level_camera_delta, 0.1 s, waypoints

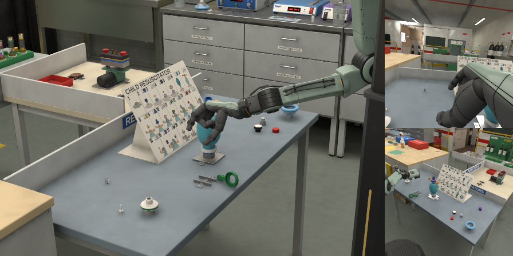R 5 800 1847, -61 78 -17, -63 -34 70, 41, tips 20 15 149, 20 97 150, 8 53 89, -13 48 80. Base. Camera 994, -1 39 92, 100 2 0

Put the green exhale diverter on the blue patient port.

R524518492499504503501t499500500i500500500m499500501r500500500 B500500500
